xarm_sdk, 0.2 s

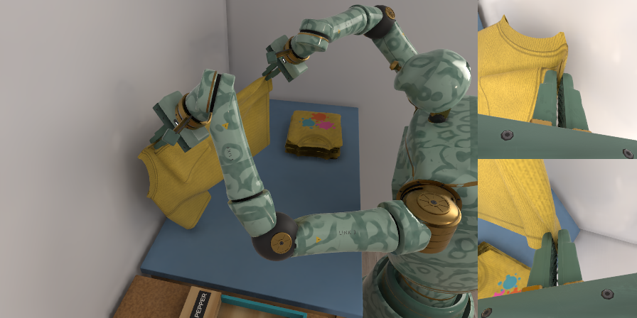R 592 -58 1162, 66 -24 -71, 70 -15 70, 4. L 681 354 1168, 72 6 -69, 69 -15 71, 4. Base. Camera 234 827 1614, 36 -69 -63, -90 -44 -3
right.set_servo_cartesian([592.0, -58.1, 1162.1, 135.6, 4.1, 73.9])
right.set_gripper_position(31)
left.set_servo_cartesian([681.3, 354.2, 1168.1, 134.1, -8.3, 86.5])
left.set_gripper_position(33)
base.move(0.0, 0.0, 0.0)

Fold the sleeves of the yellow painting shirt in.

right.set_servo_cartesian([633.1, -59.0, 1168.1, 133.2, 3.6, 79.3])
right.set_gripper_position(0)
left.set_servo_cartesian([685.1, 359.6, 1175.0, 131.8, -7.5, 91.8])
left.set_gripper_position(0)
base.move(0.1, 0.1, 0.0)
